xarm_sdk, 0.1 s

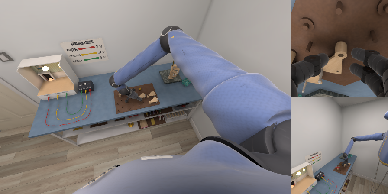R 751 -104 56, 28 -41 -87, 82 58 -1, 39, tips 0 -31 177, 15 30 178, -15 30 178. Base. Head -14 54. Camera 130 -21 933, 56 -14 -82, -25 -97 0
arm.set_servo_cartesian([751.0, -104.4, 56.0, -179.4, 29.9, 125.5])
arm.set_gripper_position(216)
arm.move_thumb(0.0, -31.1, 176.7)
arm.move_index(15.2, 30.0, 178.2)
arm.move_middle(-15.2, 30.3, 177.9)
base.move(0.0, 0.0, 0.0)
head.move(-14.4, 54.3)

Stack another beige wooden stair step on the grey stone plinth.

arm.set_servo_cartesian([751.2, -104.9, 36.4, -179.7, 30.0, 125.5])
arm.set_gripper_position(94)
arm.move_thumb(0.0, -19.2, 176.7)
arm.move_index(15.2, 18.0, 178.2)
arm.move_middle(-15.2, 18.2, 177.9)
base.move(0.1, -0.1, 0.0)
